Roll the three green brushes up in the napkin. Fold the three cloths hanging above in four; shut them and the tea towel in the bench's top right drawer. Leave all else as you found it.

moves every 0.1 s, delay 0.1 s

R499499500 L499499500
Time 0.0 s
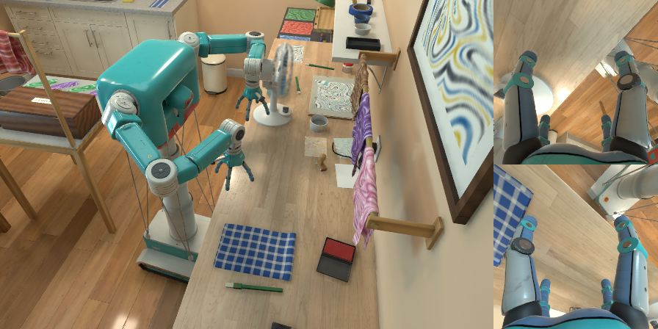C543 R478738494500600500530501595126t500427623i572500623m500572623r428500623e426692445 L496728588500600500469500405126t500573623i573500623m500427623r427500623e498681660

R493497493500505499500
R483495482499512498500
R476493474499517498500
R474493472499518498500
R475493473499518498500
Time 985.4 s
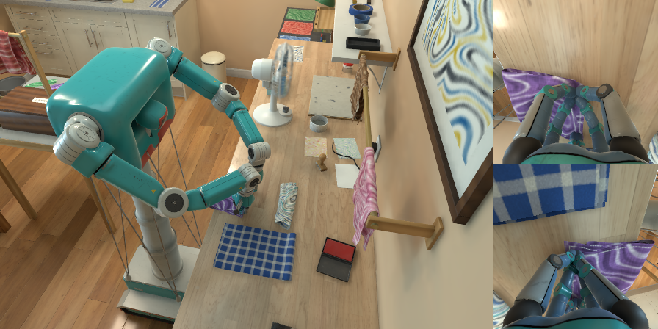C543 R485769475485599508455486588000t500493625i504500627m500507628r496500627e432707433 L492770505482598502587515547003t500509621i507500620m500493619r494500619e468697565

Rr529500483
hold
Rm500469482 L499499500
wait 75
R499498500 L499497500
R499497500t500517490i477500486m500473485r524500486 L499496500
R499496500t500504495i493500494m500490493r507500494 L499495500t500495497i492500495m500506496r507500496
R499494500t500503497i501500498m500497495r499500498 L499494501t500503500i503500500m500496501r496500501
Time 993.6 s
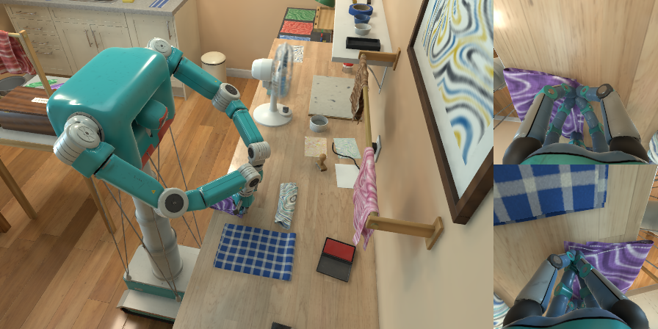C543 R484769475485599508455486588000t500493626i504500627m500507628r496500627e432707433 L492769505482598502587515547002t500509621i507500620m500494619r494500619e468697565

R498490499t500492499i511500498m500507495r489500498 L499491501t500512502i514500503m500485504r485500503
R497486497t500499499i502500497m500499496r498500497 L498487501t500509503i512500504m500489504r488500504
R496485496t500494498i509500497m500507497r491500497 L497485500t500514502i516500503m500484503r484500503
R496485494500500499500t500500499i502500498m500502499r498500498 L496485500500500499500t500505501i507500501m500493501r493500501
R493484487500499493500t500492500i510500500m500510500r490500500 L493485498499501496500t500510500i512500500m500488500r488500500
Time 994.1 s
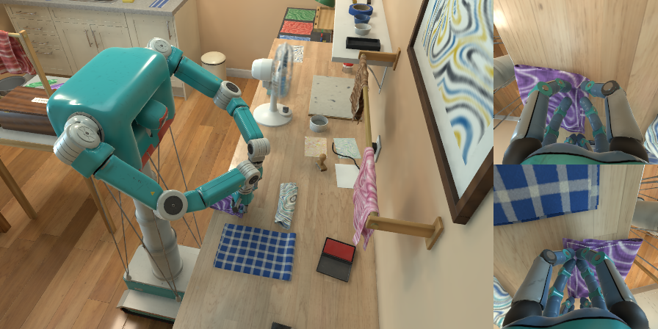C543 R484764474485599508455486588008t500488623i510500624m500510623r490500624e431707430 L492765505482598502587515547026t500521623i519500623m500481623r481500623e470695568

R488482479499498486500t500485500i516500500m500516500r483500500 L490486497499503494500t500515500i517500500m500483500r483500500e504495509
R485482474499497483500t500485500i515500500m500515500 L487487495499504493500t500517500i517500500m500483500r483500500e504495508
R485483474499497483500 L487487495499503492500i512500500m500488500
R484484476499497482500 L487489495499503492500
R481486478499497483500t500497500i504500500m500504500r496500500 L489491495499503493500i503500500m500497500r497500500
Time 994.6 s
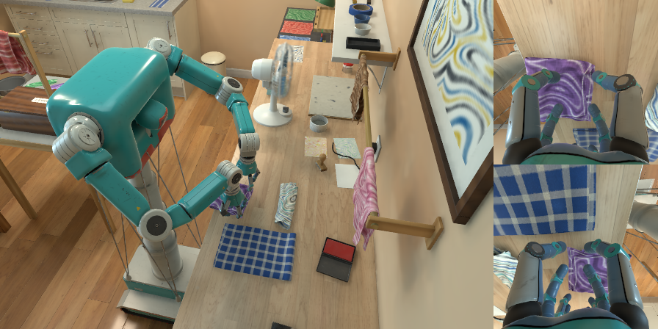C543 R478755463508599507450498586041t500472623i526500623m500526623r473500623e421710412 L487758503493600501590506543066t500540624i539500623m500461623r461500623e471693572

R476489480499498484500t500497500i504500500m500504500r496500500 L489494494500504495500t500509500i510500500m500490500r490500500
R472492482499498486500 L489497494500504498500t500513500i514500500m500486500r486500500
R468495484499498487500 L490499493500503500500
R465497486499498487500 L490501493500503501500
R465497486499498487500e452502479 L490502493500504500500
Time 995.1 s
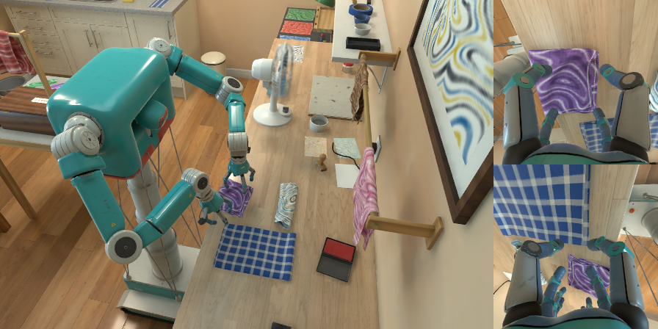C543 R466750453536593506448515584049t500469623i531500623m500531623r468500623e402712395 L482756500500600500593500537092t500553624i552500624m500448623r448500624e471693571

R465497486498498487500 L490502493500504500500
R465498486498498487500 L490501493500503500500
R467498487499498487500 L492501494500503500500
R479498492500498492500 L494501496
R492498497500499497500
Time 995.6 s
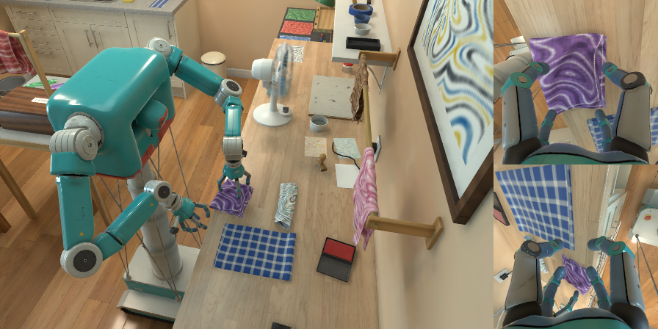C543 R448749445557582506450529582050t500468623i531500623m500532623r468500623e375710384 L477757496500600500595500531096t500555623i555500623m500446623r445500623e470694568

L500499501
hold
hold
hold
R499499501
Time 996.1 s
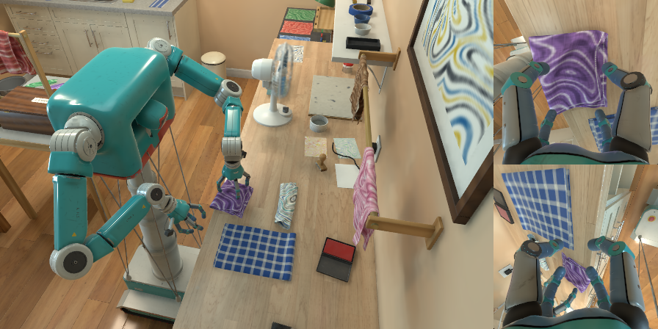C543 R446749445559581506450530581050t500468623i531500623m500532623r468500623e372709383 L477757496500600500595500530096t500555623i555500623m500445623r445500623e470694568

hold
hold
L499498500
hold
hold
L497507499500499500500t500493500i495500500m500505500r504500500
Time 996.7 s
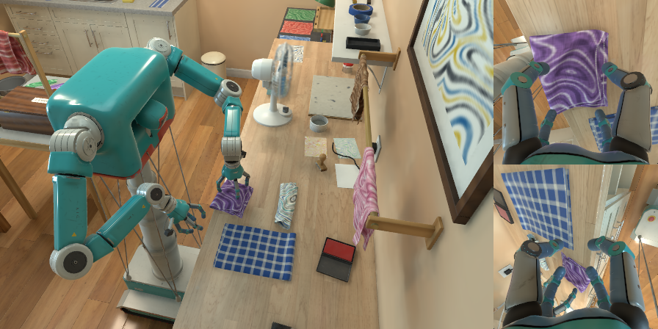C543 R446749445559581506450530581050t500468623i531500623m500532623r468500623e372709383 L476757496500600500595500530096t500555623i555500623m500445623r445500623e470694568

L494516499500497500500
L492520499500496500500t500495500i495500500m500505500r504500500
L492518499500497500500i495500500m500505500r504500500
L495513499r504500500
L498507499
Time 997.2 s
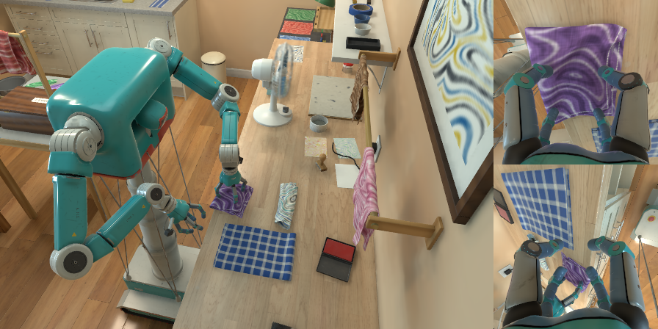C543 R446749445559581506450530581050t500468623i531500623m500532623r468500623e372709383 L474766495500600501594500535083t500548624i548500623m500452623r450500623e468698566

L500505500t500502500r501500500
L499504501t500497500i493500500m500508500r507500500
L499504500t500498500i499500500m500501500r501500500
L500504500t500495499i493500499m500507499r507500499
L505502500t500500499i503500500m500497500r498500500
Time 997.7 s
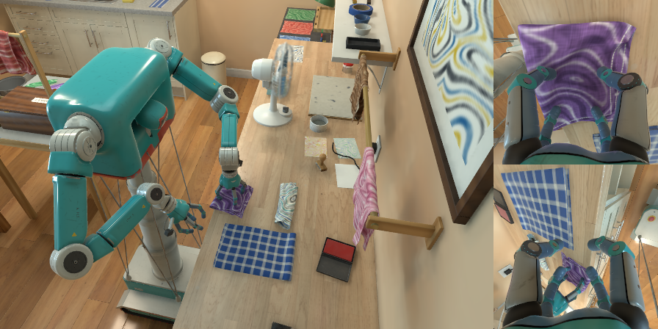C543 R446749445559581506450530581050t500468623i531500623m500532623r468500623e372709383 L474769495500600500594500535077t500547624i544500623m500457623r455500623e466700566

L510499499t500501500m500496500
L512498499
L513499499
L513499499
L513498499
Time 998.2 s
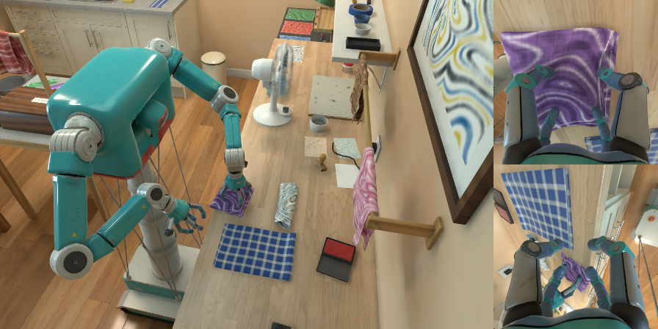C543 R446749445559581506450530581050t500468623i531500623m500532623r468500623e372709383 L479770495500600500594500535080t500547623i546500623m500454623r454500623e467699564

L513498499
L512498499
L512499499
L511499499499497500500
L507499500500485500500
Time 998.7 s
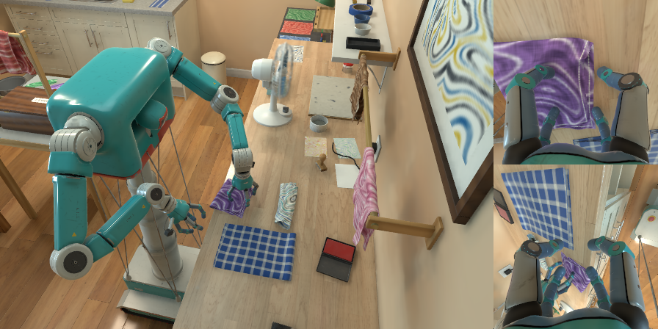C543 R446749445559581506450530581050t500468623i531500623m500532623r468500623e372709383 L486770494500600500594500535080t500547623i546500623m500453623r454500623e467697562

L502498500500472500500
L499499500500465499500
L499499501500464499500
L499499501500464500500
L500499500500464500500
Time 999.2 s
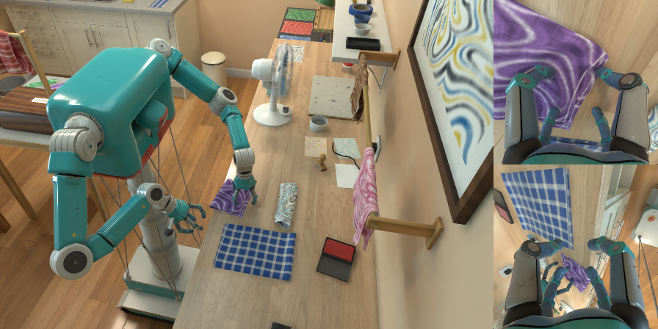C543 R446749445559581506450530581050t500468623i531500623m500532623r468500623e372709383 L488769494500600500562500579080t500547623i546500623m500453623r454500623e466699561

L500499500500464500500
L499498500500466500500
L499499500500479500500
L499499500500492500500
hold
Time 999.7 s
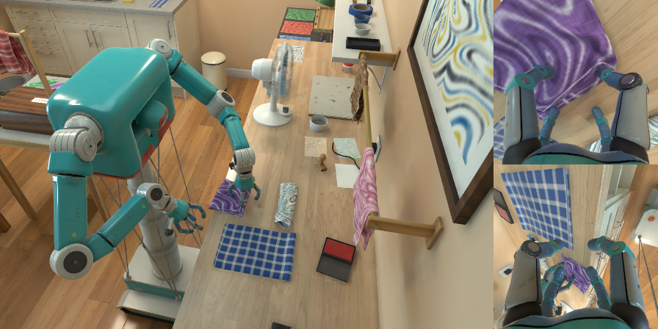C543 R446749445559581506450530581050t500468623i531500623m500532623r468500623e372709383 L488769494500600500514500599080t500547623i546500623m500453623r454500623e463703561

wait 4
L500499501
hold
hold
hold
L500498500500486500500
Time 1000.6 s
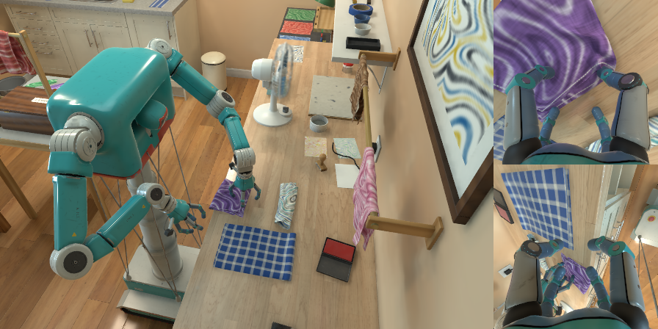C543 R446749445559581506450530581050t500468623i531500623m500532623r468500623e372709383 L488770494500600500514500599080t500547623i546500623m500453623r454500623e463703561

L500498500500471500500
L499499500500464500500
L499499500500464500500e496505499
L499499500500464500500
L499499500500464499500
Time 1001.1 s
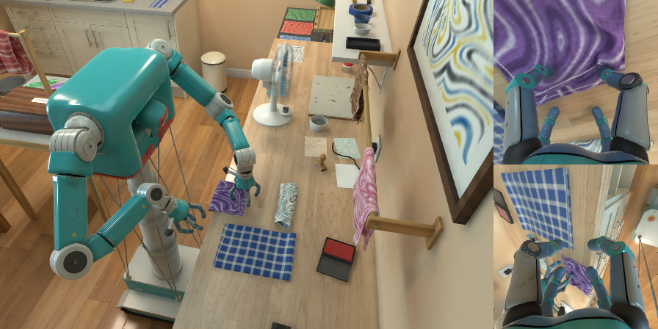C543 R446749445559581506450530581050t500468623i531500623m500532623r468500623e372709383 L488769494499600500467500594080t500547623i546500623m500453623r454500623e461705561

L499499500500464500500
L499499500500464500500
L499499500500464500500
L499499500500464500500
L500499501500464500500
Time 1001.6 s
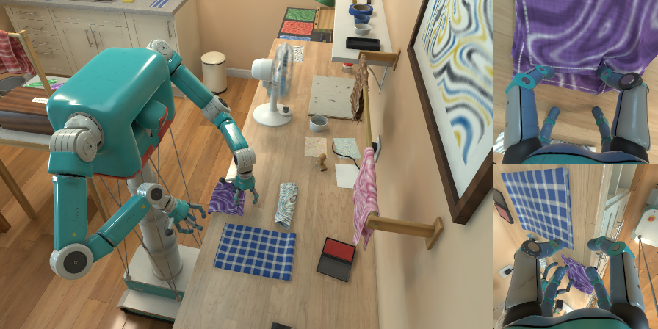C543 R446749445559581506450530581050t500468623i531500623m500532623r468500623e372709383 L488770494500600500415500553080t500547623i546500623m500453623r454500623e458709560

L499499500500464500500
L499498500500463499500
L499499500501463500500
L499499500500464500500e494503496
L498499501500466500500
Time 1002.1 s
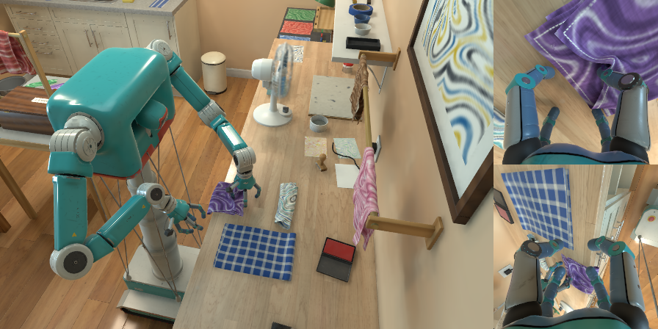C543 R446749445559581506450530581050t500468623i531500623m500532623r468500623e372709383 L488769494500600500401500488080t500547623i546500623m500453623r454500623e453712558

L495499502500479499500
L490499502
L488499502500499500500
L487499502
L487499503
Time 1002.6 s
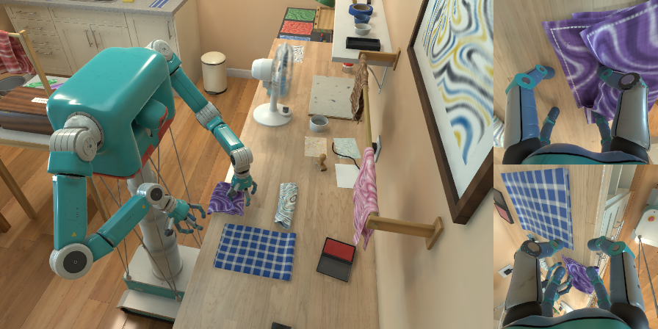C543 R446749445559581506450530581050t500468623i531500623m500532623r468500623e372709383 L485769495500600500410500457080t500547623i546500623m500453623r454500623e450715559

L488499503
L488498503
L488499503
L488499502
L487499502
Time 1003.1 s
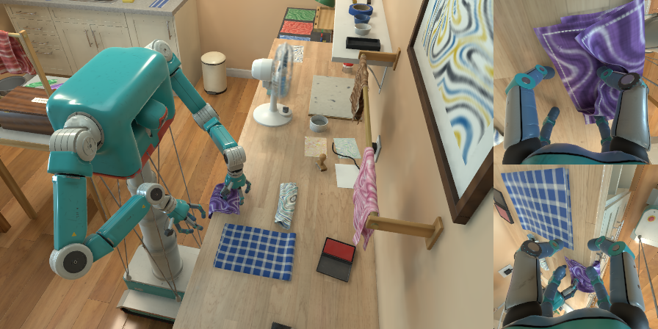C543 R446749445559581506450530581050t500468623i531500623m500532623r468500623e372709383 L478769496500600500410500457080t500547623i546500623m500453623r454500623e447718562

L487499503
L488499503
hold
hold
L499499500
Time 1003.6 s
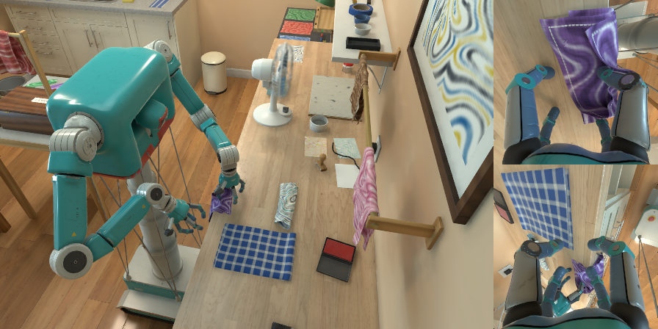C543 R446749445559581506450530581050t500468623i531500623m500532623r468500623e372709383 L473769497500600500410500457080t500547623i546500623m500453623r454500623e444721564

hold
hold
hold
hold
hold
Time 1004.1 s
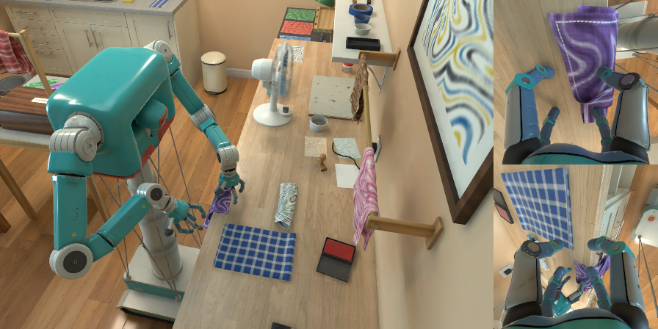C543 R446749445559581506450530581050t500468623i531500623m500532623r468500623e372709383 L472769497500600500410500457080t500547623i546500623m500453623r454500623e444721564

hold
hold
hold
hold
hold
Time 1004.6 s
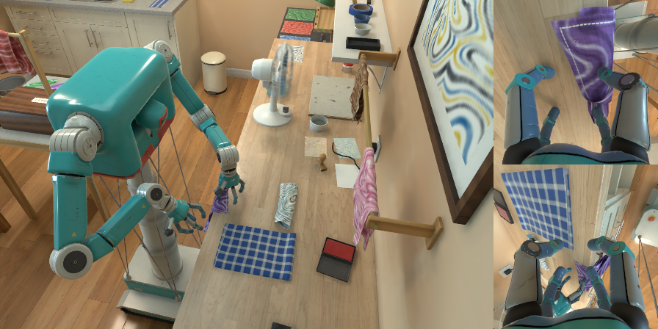C543 R446749445559581506450530581050t500468623i531500623m500532623r468500623e372709383 L472769497500600500410500457080t500547623i546500623m500453623r454500623e444721564

hold
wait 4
L500501500
L500504500
hold
hold
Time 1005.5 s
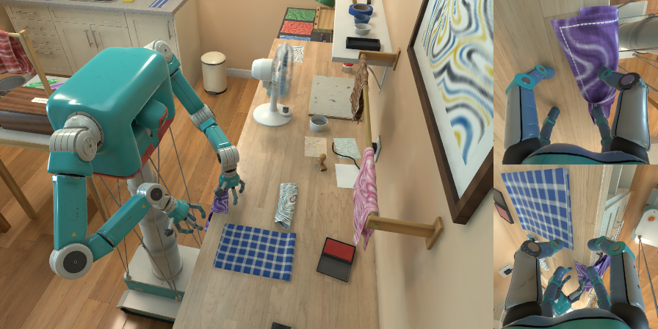C543 R446749445559581506450530581050t500468623i531500623m500532623r468500623e372709383 L473770497500600500410500457080t500547623i546500623m500453623r453500623e443721563

hold
hold
hold
hold
L501501500
L503501500t500499500
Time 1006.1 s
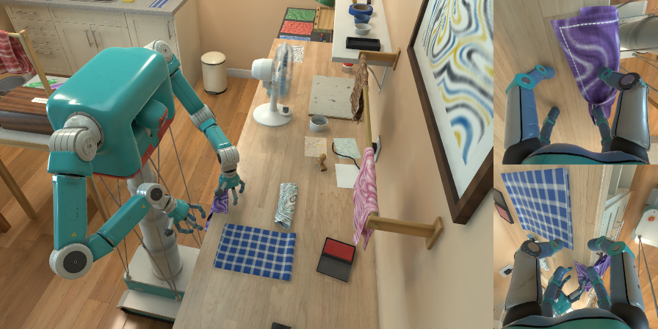C543 R446749445559581506450530581050t500468623i531500623m500532623r468500623e372709383 L473770497499600500410500457080t500547623i546500623m500453623r453500623e444721563

L505500500
L506500500r501500500
L505501499
R500499500 L505500499
L505500500
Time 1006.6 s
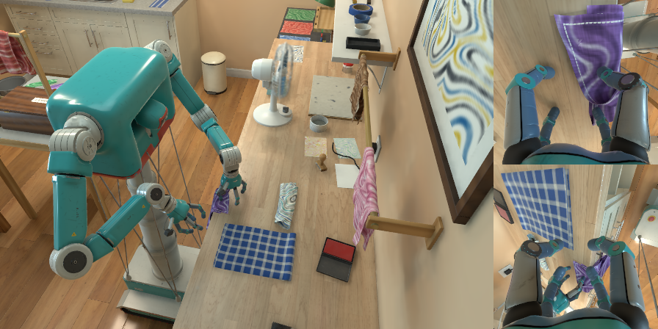C543 R446749445559581506450530581050t500468623i531500623m500532623r468500623e372709383 L475770497499600500410499457080t500547623i546500623m500453623r452500623e445720562

L505500500
Lr502500500
hold
hold
hold
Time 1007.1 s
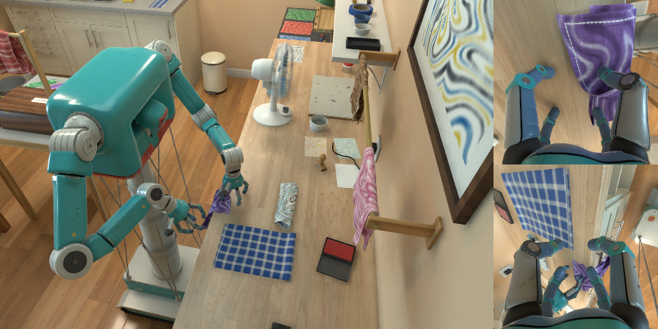C543 R446749445559581506450530581050t500468623i531500623m500532623r468500623e372709383 L476770496499600500410499457080t500547623i546500623m500453623r453500623e445719562

Lr501500501
hold
hold
hold
hold
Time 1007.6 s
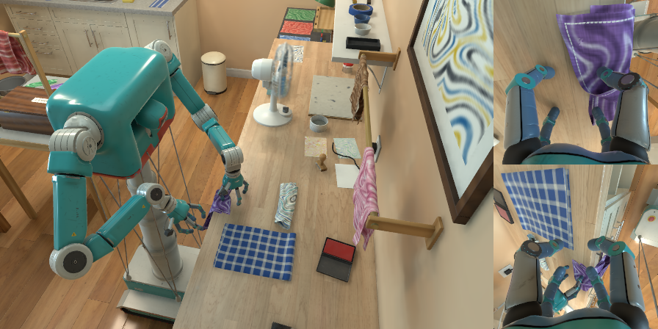C543 R446749445559581506450530581050t500468623i531500623m500532623r468500623e372709383 L476770496499600500410499457080t500547623i546500623m500453623r453500623e445719562

Lt500499499
hold
hold
hold
Lt500501501
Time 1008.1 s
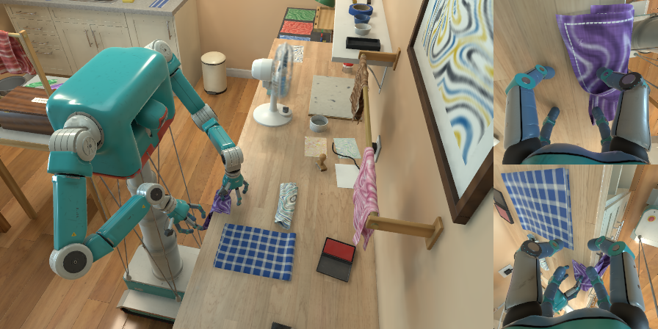C543 R446749445559581506450530581050t500468623i531500623m500532623r468500623e372709383 L476770496499600500410499457079t500546622i546500623m500453623r453500623e445719562

hold
Lr501500500
hold
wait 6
L504501500
L508501500
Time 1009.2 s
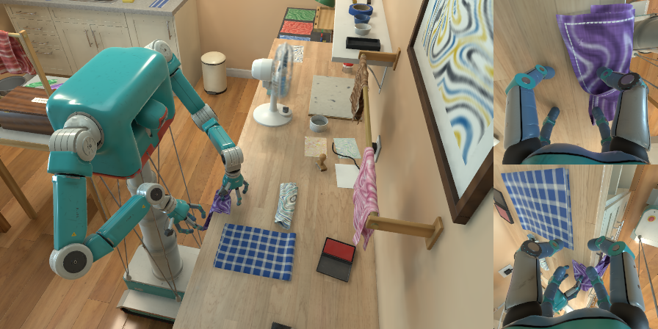C543 R446749445559581506450530581050t500468623i531500623m500532623r468500623e372709383 L476770496499600500410499457080t500547623i546500623m500453623r453500623e445719562

L510500499
L510500499
L509500500
L509500500
L509500499
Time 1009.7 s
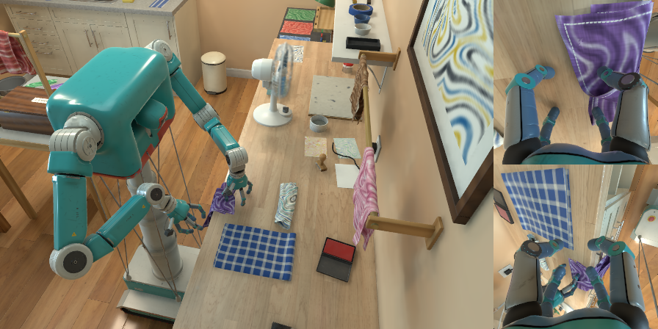C543 R446749445559581506450530581050t500468623i531500623m500532623r468500623e372709383 L481770496499600500410499457081t500547623i546500623m500453623r453500623e448717560

L509500499t500499500
L509500499
L509500499
L510500499
L510500500r501500500
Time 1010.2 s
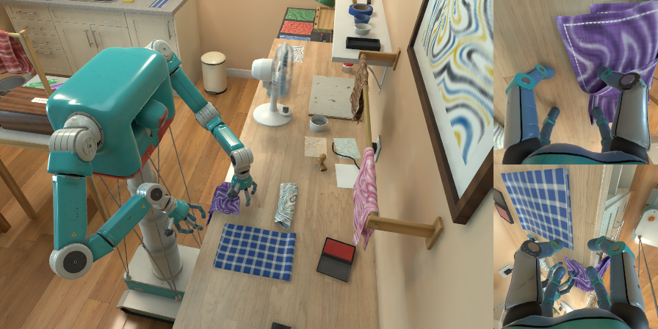C543 R446749445559581506450530581050t500468623i531500623m500532623r468500623e372709383 L486770496499600500410499457080t500547623i546500623m500453623r453500623e450715558

L509500500
L509500499
L509500499t500499499
L509500499
L509500499t500499500
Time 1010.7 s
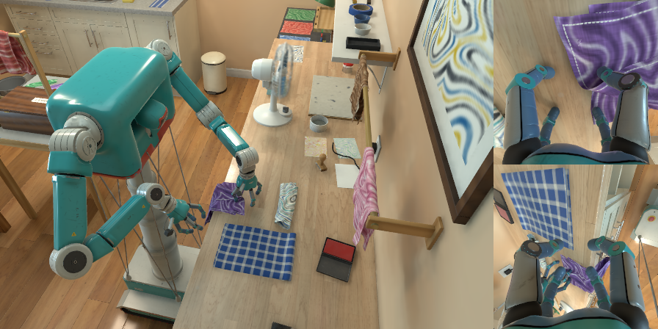C543 R446749445559581506450530581050t500468623i531500623m500532623r468500623e372709383 L490771495499600500410499457080t500547623i546500623m500453623r453500623e452712556

L509500500t500499500
L509500500
L510500499
L510500499t500500501
L509499499
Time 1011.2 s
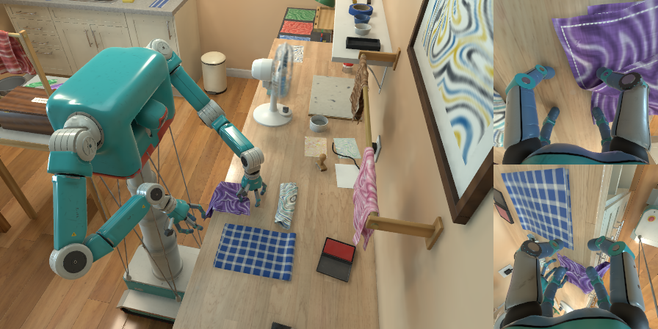C543 R446749445559581506450530581050t500468623i531500623m500532623r468500623e372709383 L495771495499600500410500457079t500546623i546500623m500453623r453500623e454709553

L508499499
L509500499
L509500500
L508500500
L505500500
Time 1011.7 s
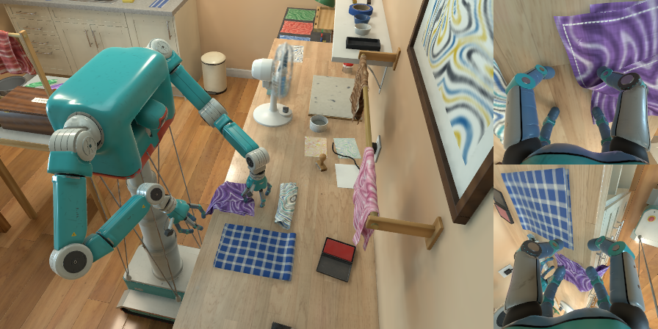C543 R446749445559581506450530581050t500468623i531500623m500532623r468500623e372709383 L500771494499600500410499457080t500547624i546500623m500453623r454500623e456705550

L502500500
hold
Lt500499499
hold
Lr500500501
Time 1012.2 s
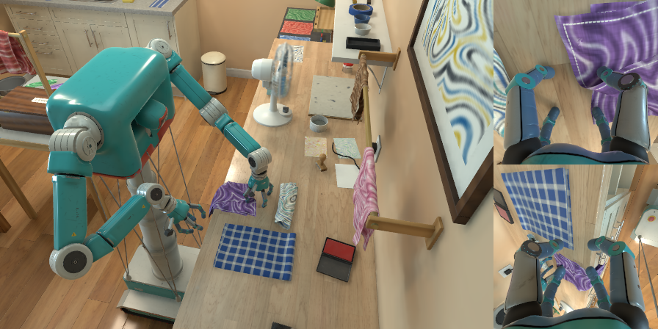C543 R446749445559581506450530581050t500468623i531500623m500532623r468500623e372709383 L502771494499600500410499457080t500547623i546500623m500453623r454500623e457704549

Lt500499500
hold
Lt500500501
hold
Lt500501500
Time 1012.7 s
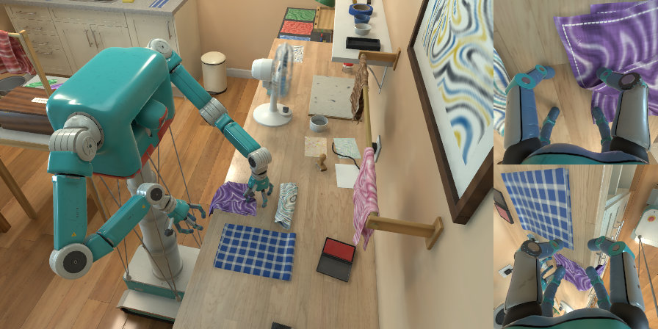C543 R446749445559581506450530581050t500468623i531500623m500532623r468500623e372709383 L502771494500600500410500457079t500546623i546500623m500453623r454500623e457704549

hold
hold
hold
Lr499500500
hold
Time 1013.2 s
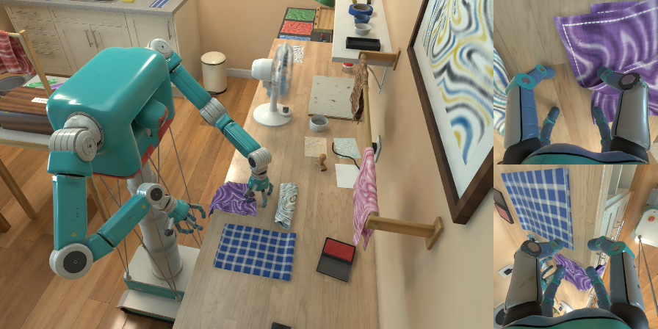C543 R446749445559581506450530581050t500468623i531500623m500532623r468500623e372709383 L502770494500600500410500457080t500547623i546500623m500453623r454500624e457704549

R499500501t500503500i497500500m500497500r503500500
R496505506506503500500t500504499i495500499m500495499r505500499
R492511511513505501500t500502500i498500500m500498500r502500500
R490515514516506501500t500504499i494500499m500495499r505500499
R489516515517507501500t500500501i501500500m500500501r500500501
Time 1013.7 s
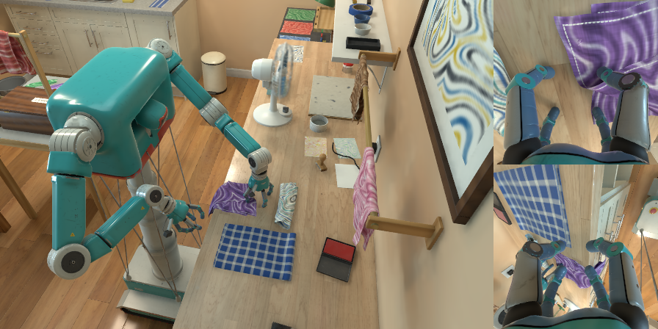C543 R445752447559580511453522585043t500471623i528500623m500528623r471500623e369710384 L502771494500600500410500457080t500547623i546500623m500453623r453500623e457704549

R490515515517507501500
R490515515517506501500 Lr500500499
R491516516517506501500t500499500m500501500
R493516516516506501500
R496515516515506501500
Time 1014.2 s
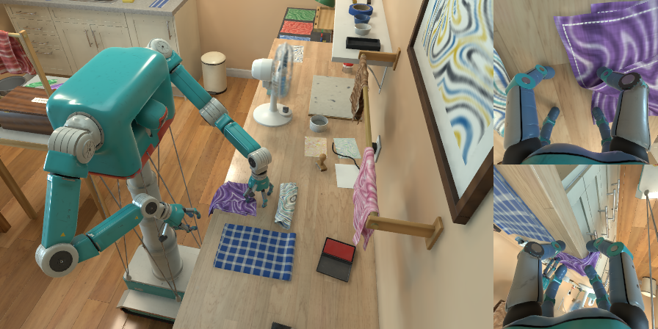C543 R440761456559575529464493593043t500471624i529500623m500528623r471500624e358714389 L502771494500600500410500457080t500547623i546500623m500453623r453500623e457704549

R497515517514506501500 Lr500500501
R499514518513505501500
R500514519513505500500 Lt500500501
R501514519513505500500
R501515519514505501500
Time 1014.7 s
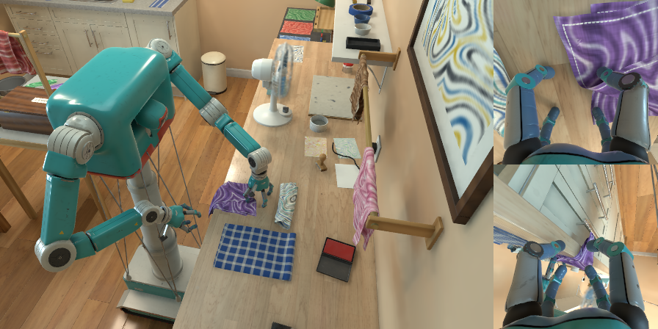C543 R439769465562567541474468591044t500471623i529500623m500529623r471500624e352719398 L502771494500600500410500457080t500547623i546500623m500453623r453500623e457704549

R502515519513505501500
R502514519513505501500
R502514519513505501500
R501514518513505501500
R500509512508503500500 Lt500500499
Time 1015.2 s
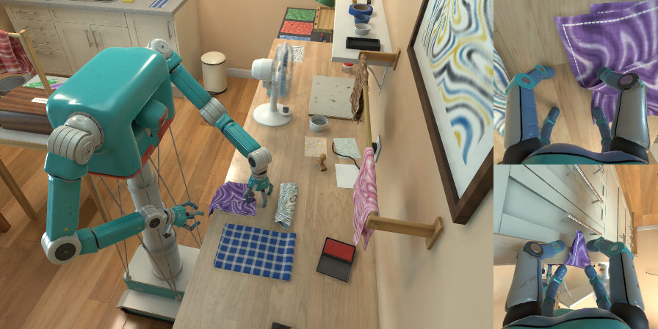C543 R440777476565557550483446583044t500471623i529500623m500529623r471500624e351725407 L502771494499600500410499457080t500546624i546500623m500453623r453500623e457704549

R500503505503501500500 Lr499500500
hold
hold
R503501502500499500500t500501500i499500501m500499500r501500500
R507504504500498500500t500502500i498500501m500498500r502500500
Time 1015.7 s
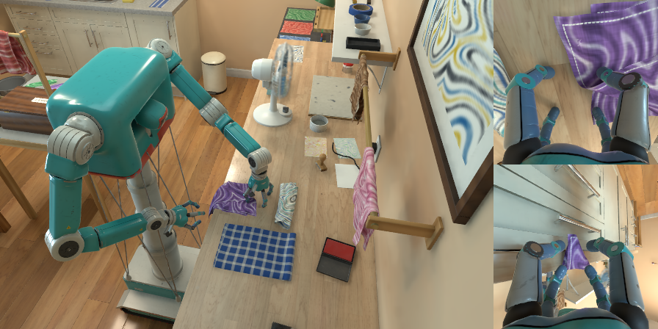C543 R440780479567553553485440579044t500471623i529500623m500529623r471500624e351727410 L502771494500600500410500457080t500547623i546500623m500453623r453500623e457704549

R509505505500497500500t500505499i495500499m500494498r507500498
R509505505500497500500t500502500i497500500m500498500r502500500
R508505505500498500500t500504499i493500498m500494499r506500498
R508505506500498500500t500499500i500500501m500501500r499500500
R508505506500497500500t500504499i495500499m500496499r505500499 Lt500501501r500500501
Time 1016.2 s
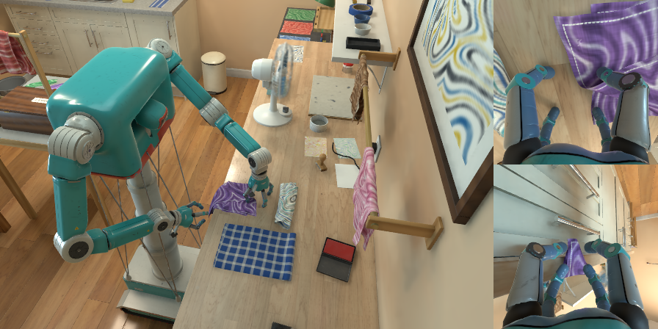C543 R445783481564553555482440578036t500475623i525500623m500525623r476500623e358728410 L502771494500600500410500457080t500547623i546500623m500453623r453500623e457704549

R509505505500497500500t500499500i501500500m500501500r499500500
R509505505500498500500t500504499i494500498m500495499r505500499
R508504505499498500500t500502501i498500501m500499501r501500501
R505502504t500501500i498500500m500499500r501500500
Rt500505498i492500497m500492497r508500497
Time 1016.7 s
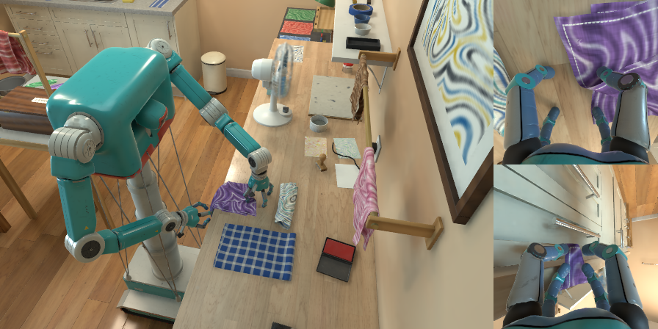C543 R449786484562553558479440577030t500478622i520500622m500521622r479500622e367729410 L502770494500600500410500457080t500547624i546500623m500453623r453500623e457704549

R500499501t500504501i497500501m500497501r503500501
R500499501t500503501i498500501
R500499502t500502501i499500502m500499502r501500502 Lt500500499
Rt500501500i499500500m500499500r501500500 Lr499500500
Rt500505498i493500497m500493497r507500497
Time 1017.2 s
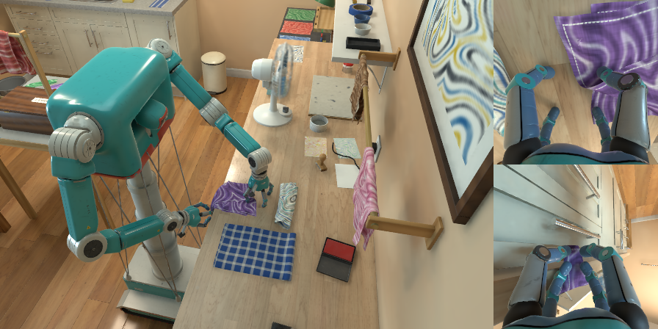C543 R450787485562553558478440577023t500482623i517500623m500518623r482500623e367729411 L502770494499600500410500457080t500547623i546500623m500453623r453500624e457704549

Rt500503500i496500500m500497500r503500500
Rt500504501m500497501r503500501
Rm500498501
Rt500504498i494500497m500494497r506500497
Rt500504500i497500500m500497500r503500500
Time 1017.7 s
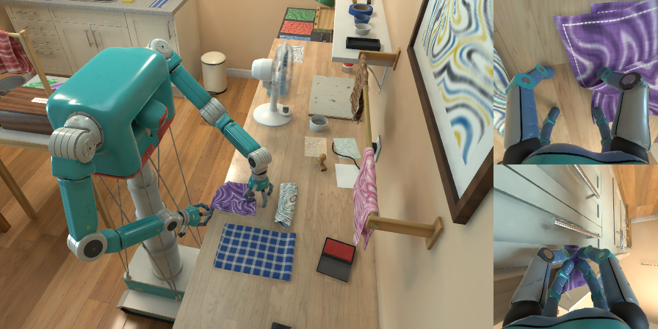C543 R450787485562553558479440577013t500487623i513500623m500514623r487500623e367729411 L502771494500600500410500457080t500547623i546500623m500453623r453500623e457704549

Rt500503499i497500499m500497499r503500499
Rt500506497i492500496m500492496r508500496
Rt500501500i499500500m500499500r501500500
Rt500504498i495500497m500495497r505500497
Rt500500501i500500502m500501502r500500502
Rt500503501i498500502m500498502r502500502
hold
